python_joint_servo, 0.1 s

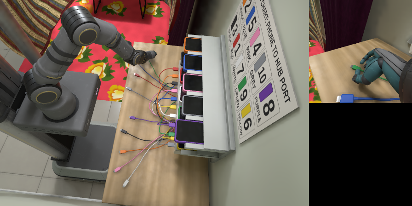R joints -33 39 9 114 -25 -20 50, 384 381 13, -19 46 -87, 91 42 2, 11, tips 14 23 91, 14 56 92, 5 36 62. Torso joints 527. Base. Camera 459 -325 832, -1 46 -89, 99 10 4
arm.servo_j([-0.579, 0.689, 0.161, 1.997, -0.436, -0.357, 0.880])
arm.gripper.move(0.011)
arm.move_thumb(0.014, 0.023, 0.091)
arm.move_index(0.014, 0.056, 0.092)
arm.move_middle(0.005, 0.036, 0.062)
torso.move(0.527)
base.move(0.000, 0.000, 0.000)

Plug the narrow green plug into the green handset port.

arm.servo_j([-0.620, 0.743, 0.130, 1.970, -0.385, -0.387, 0.853])
